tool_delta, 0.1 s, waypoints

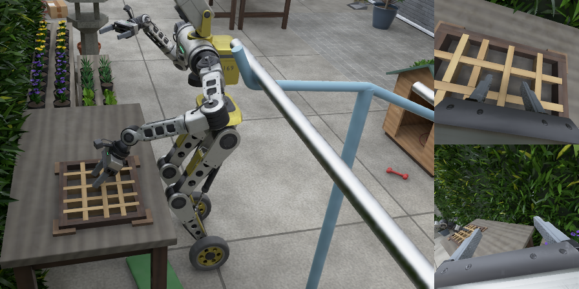R -427 746 2037, -60 7 -80, -79 6 60, 110. L -345 995 1286, -59 79 -16, -27 0 96, 60. Base. Camera 1047, 4 54 84, 100 -8 0

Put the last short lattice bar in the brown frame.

R500500500 L510504474501499500500 B500500500
